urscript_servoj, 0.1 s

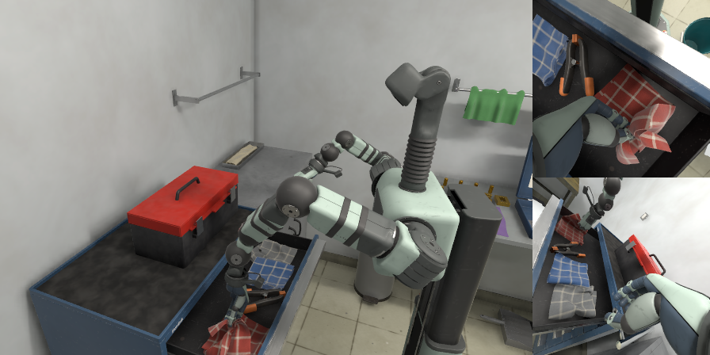R joints 147 110 62 138 72 -9 -86, 363 -306 1076, 17 12 -98, 80 56 20, 22, tips 13 22 104, 18 57 105, 3 56 105, -11 57 103. L joints 120 0 23 92 33 -25 -110, 499 191 929, 19 71 -68, 19 65 73, 0, tips 11 -32 105, 17 -43 106, 4 -42 106, -10 -38 102. Torso joints 797. Base. Camera 302 894 1734, 14 -89 -44, -99 -16 2
servoj([2.5707, 1.9136, 1.0879, 2.4134, 1.2505, -0.1505, -1.5048]) # right
rq_move(186) # right
set_thumb([0.013, 0.022, 0.104]) # right
set_index([0.018, 0.057, 0.105]) # right
set_middle([0.003, 0.056, 0.105]) # right
set_ring([-0.011, 0.057, 0.103]) # right
servoj([2.0881, 0.0022, 0.4004, 1.6094, 0.5821, -0.4303, -1.9121]) # left
rq_move(255) # left
set_thumb([0.011, -0.032, 0.105]) # left
set_index([0.017, -0.043, 0.106]) # left
set_middle([0.004, -0.042, 0.106]) # left
set_ring([-0.010, -0.038, 0.102]) # left
set_torso([0.797])
set_base([0.000, 0.000, 0.0000])

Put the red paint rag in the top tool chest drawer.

set_ring([-0.011, 0.056, 0.103]) # right
servoj([2.0413, -0.0991, 0.3997, 1.5801, 0.6367, -0.4011, -1.8496]) # left
set_thumb([0.016, -0.059, 0.094]) # left
set_index([0.016, -0.027, 0.098]) # left
set_middle([0.004, -0.033, 0.101]) # left
set_ring([-0.010, -0.039, 0.102]) # left
set_base([0.000, 0.000, -0.0002])
